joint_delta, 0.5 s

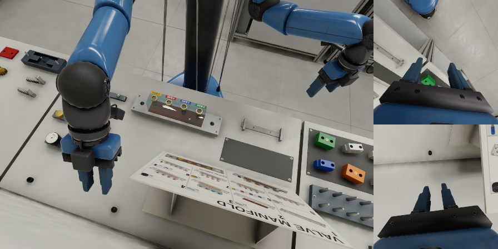R joints -18 40 63 -5 -70 9, 754 -13 1060, 56 9 -83, -16 99 0, 30. L joints 59 -3 117 0 -114 -24, 249 493 966, 0 0 -100, -57 82 0, 64. Torso joints 796. Base. Camera 783 180 1534, -43 -11 -90, -30 95 3

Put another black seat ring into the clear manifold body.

R513558388511575481500 B500500500
